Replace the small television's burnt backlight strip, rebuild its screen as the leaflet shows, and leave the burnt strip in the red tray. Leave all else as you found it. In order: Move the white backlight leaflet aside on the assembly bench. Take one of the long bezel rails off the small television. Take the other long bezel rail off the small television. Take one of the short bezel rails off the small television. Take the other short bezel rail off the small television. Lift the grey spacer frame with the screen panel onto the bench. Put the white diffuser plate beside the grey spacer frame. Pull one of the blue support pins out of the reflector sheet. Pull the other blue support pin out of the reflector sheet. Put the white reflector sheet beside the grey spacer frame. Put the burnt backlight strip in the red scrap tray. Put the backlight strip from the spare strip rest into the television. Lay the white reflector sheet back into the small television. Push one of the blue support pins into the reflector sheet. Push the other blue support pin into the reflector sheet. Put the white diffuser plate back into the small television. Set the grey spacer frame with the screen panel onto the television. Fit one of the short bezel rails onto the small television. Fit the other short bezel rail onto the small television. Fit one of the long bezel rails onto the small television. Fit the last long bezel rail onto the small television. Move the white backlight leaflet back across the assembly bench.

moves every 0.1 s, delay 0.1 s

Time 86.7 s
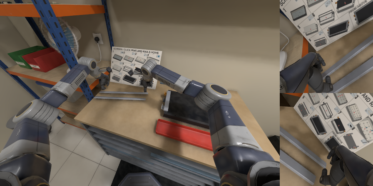C543 R508612381502599487497513599021t517521607i517572608m507544574r490540565l478540558e572566314 L436612385499598480487480403022t516479607i517428608m506457574r490460565l479461558e403575300

R539497479503488501500 L537500487504517500500
R539496479503488501500l500499501 L536500487504517499500
R539497479503488501500 L536500487504517498500e505504502
R539498479503489501500 L536500487504517498500e505503502
R540498479503489500500 L536500487504517498500
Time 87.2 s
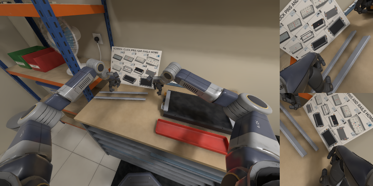C543 R529609370503600494475506597021t517521607i517572608m507544574r490540566l479539560e596569300 L455611379495599489456488411022t516479607i517428608m506457574r490460566l479461559e403578300

R539498479503488501500 L536501486504517498500
R539498479503488501500e528510462 L535500487504517497500
R539499479503488501500e525508461 L535500487503517497500
R539499479503488502500 L535499487503517497500
R539499479503489502500 L535500487503517497500
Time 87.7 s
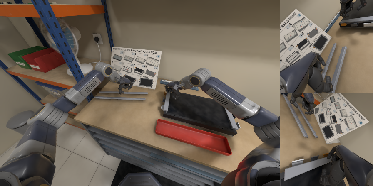C543 R551608360502600502454500589021t517521607i517572608m507544574r490540566l479539560e613575279 L475611373497600497430496429022t516479607i517428608m506457574r490460566l479461559e408582301

R539500479503489501500 L534500488503517497500e514503506
R539500480503488501500 L534500488503517496500e514500507
R539501480503488502500 L534500487502517496500
R539501479502488502500 L534500487502517496500
R539501479502488502500e502508477 L534500488502517496500
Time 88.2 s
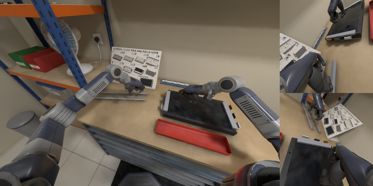C543 R572607349497600508436492577021t517521607i517572608m507544574r490540566l479539560e619584259 L494610367503600503411504455022t516479607i517428608m506457574r490460566l479461559e415584305

R539501479502488502500e501506480 L534500488502517496500
R539502480502488502500e500505485 L534500487502517495500
R539502480502488502500e500502489 L533500488502516495500
R539502479502488502500e501499492 L533500489501516496500
R539503479502488503500e502496496 L534500488501517496500
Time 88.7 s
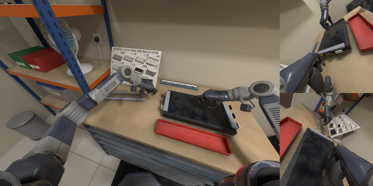C543 R593608338491599512421486560021t517521607i517572608m507544574r490540566l479539560e619588248 L514610360512599504402512486022t516479607i517428608m506457574r490460566l479461559e427585308

R539503480502488503500 L534500488500517495500
R538502480502488502500 L534500488500517495500
R538503480501488502500 L534500488500517495500
R535505482501489502500 L531502489500516496500
R529507485501491502500 L525505491500513497500
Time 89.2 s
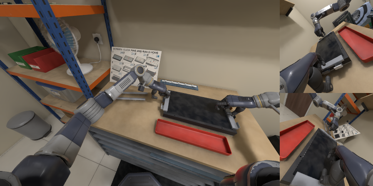C543 R615609328482598513411479541021t517521607i517572608m507544574r490540566l479539560e620586247 L533610354520598499404520518022t516479607i517428608m506457574r490460566l479461559e444583311

R521509489500494501500e502490509 L517507493500509497500
R510509494500496500500 L509508496500505498500
R503506497 L502506498
L499503499
hold
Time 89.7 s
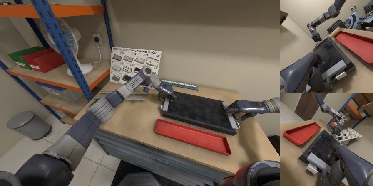C543 R624613323478597512408476530021t517521607i517572608m507544574r490540566l479539560e620583250 L542613351524597495409524532022t516479607i517427608m506457574r490460566l479461559e455582311

hold
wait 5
L500500499
hold
hold
hold
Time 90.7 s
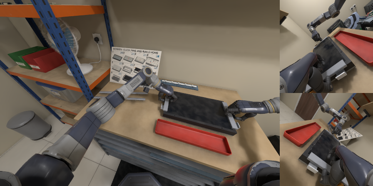C543 R624613323479597512408476531021t517521607i517572608m507544574r490540566l479539560e620583250 L542613352524597495408524532022t516479607i517428608m506457574r490460566l479461559e455582311

R499503499 L498503498
R499507499 L498506498
R499510499499500501500 L499510498501500500500
R499510499 L500511497
R499509499 L499509498
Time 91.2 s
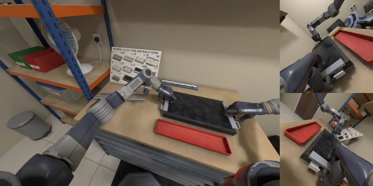C543 R625616323478597511408476531021t517521607i517572608m507544574r490540566l479539560e620584250 L542616351524597496409524533022t516479607i517428608m506457574r490460566l479461559e455583310

R499506499 L499506499
L499503499
hold
Rt500504500i500496500 Lt500496500i500504500
Rt500512500i501489500 Lt501488500i501512500
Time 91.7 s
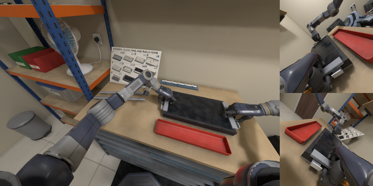C543 R625619323478597511408476531021t517521607i517572608m507544574r490540566l479539560e620586251 L542618351524597496408524532022t516479607i517428608m506457574r490460566l479461559e455585310

Rt500506498i501495498r500500499l500501499 Lt501494498i501505498r500500499l500500499
Rt501512496i502489495m500500497r500500497l501500498 Lt501500500i500502500r499500500l500500501
Rt502517491i503484490l501500497 Lt500500498i501505498l501500500
Rt502519492i503483491m500500497r500500497l501500497 Lt500491497i502514495m500500497r500500498l500499498
Rt502518492i503482491m500500497r500500497 Lt501482493i504519490r500500497l501500497
